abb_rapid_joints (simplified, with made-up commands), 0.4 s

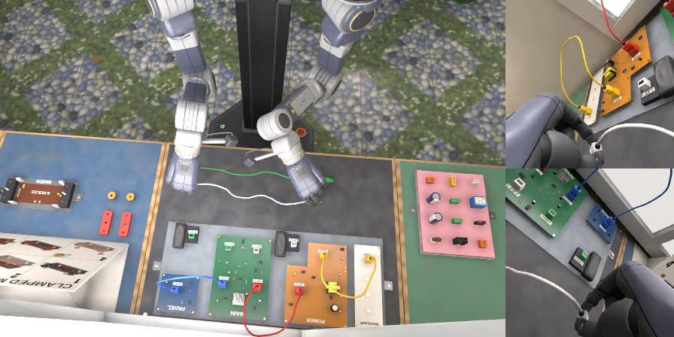R joints -34 15 20 114 -21 -99 4, 436 -156 88, -12 -16 -98, 99 -6 -12, 1, tips 17 35 124, 18 58 126, 6 45 62, -10 43 56, -22 42 51. L joints -59 5 28 107 -57 -87 40, 447 180 77, 13 43 -89, -87 -37 -31, 2, tips 15 -33 124, 16 -57 126, 7 -44 64, -10 -41 58, -22 -41 52. Torso joints 563. Base. Camera 789 63 1092, -38 -5 -92, -9 100 -1
T_ROB_R: MoveAbsJ [-34.2,15.0,20.0,113.7,-21.4,-99.0,4.3], v10, fine, tool0;
T_ROB_R: g_MoveTo 0.9;
T_ROB_R: Set_thumb [16.9,35.3,124.4];
T_ROB_R: Set_index [17.6,57.7,125.8];
T_ROB_R: Set_middle [6.1,44.7,62.4];
T_ROB_R: Set_ring [-10.0,43.2,55.6];
T_ROB_R: Set_little [-22.0,42.2,50.9];
T_ROB_L: MoveAbsJ [-59.0,5.3,27.9,106.9,-57.1,-87.3,39.8], v10, fine, tool0;
T_ROB_L: g_MoveTo 2.2;
T_ROB_L: Set_thumb [15.0,-33.3,124.4];
T_ROB_L: Set_index [15.9,-56.9,125.8];
T_ROB_L: Set_middle [6.7,-44.2,64.2];
T_ROB_L: Set_ring [-9.6,-41.5,57.8];
T_ROB_L: Set_little [-21.7,-41.3,52.0];
Set_torso [562.6];
Set_base [0.0,0.0,0.0];

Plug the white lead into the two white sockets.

T_ROB_R: MoveAbsJ [-30.8,17.5,26.7,114.1,-4.8,-101.4,6.9], v80, fine, tool0;
T_ROB_R: g_MoveTo 0.0;
T_ROB_R: Set_thumb [19.6,51.5,119.1];
T_ROB_R: Set_index [19.2,41.1,119.4];
T_ROB_R: Set_middle [6.1,44.7,62.3];
T_ROB_R: Set_ring [-10.1,43.5,55.5];
T_ROB_R: Set_little [-21.6,42.2,50.9];
T_ROB_L: MoveAbsJ [-59.0,7.5,28.0,105.9,-58.3,-88.4,55.2], v40, fine, tool0;
T_ROB_L: g_MoveTo 0.0;
T_ROB_L: Set_thumb [16.1,-41.3,122.4];
T_ROB_L: Set_index [17.0,-49.6,123.5];
T_ROB_L: Set_middle [6.6,-44.1,64.0];
T_ROB_L: Set_ring [-9.7,-41.6,57.7];
T_ROB_L: Set_little [-21.2,-40.4,52.5];
Set_base [0.3,-0.2,0.0];
